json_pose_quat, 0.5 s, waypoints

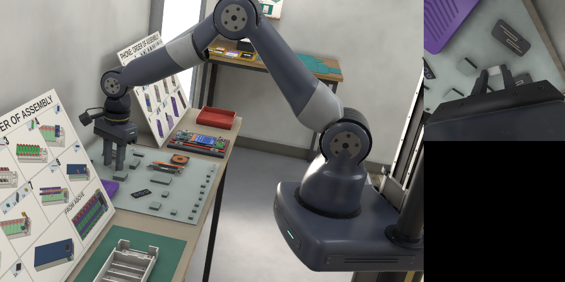R 572 -215 13, 0 0 -100, 71 -71 0, 32. Base. Camera 589 927 584, -21 -90 -39, -98 17 14
{"arm": {"position": [0.572, -0.215, 0.013], "rotation": [0.001, -0.924, -0.383, 0.000], "gripper": 0.032}, "base": [0.000, 0.000, 0.000]}

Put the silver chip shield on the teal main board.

{"arm": {"position": [0.571, -0.215, 0.010], "gripper": 0.030}, "base": [0.000, -0.001, 0.000]}
